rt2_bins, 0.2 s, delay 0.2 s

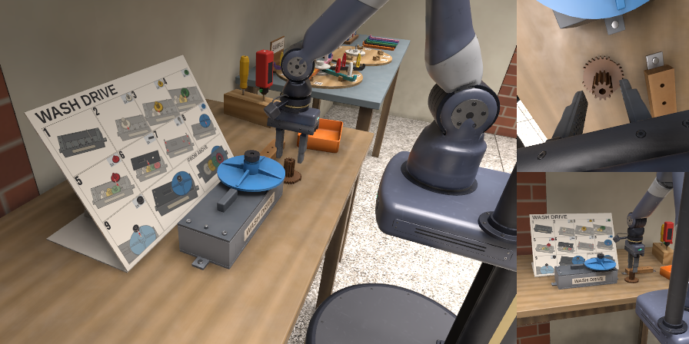R 394 79 64, 0 0 -100, 100 0 0, 44. Base. Camera 154 855 493, 33 -79 -51, -91 -41 4

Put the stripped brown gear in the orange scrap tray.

0 128 128 123 128 128 128 154 128 128 128
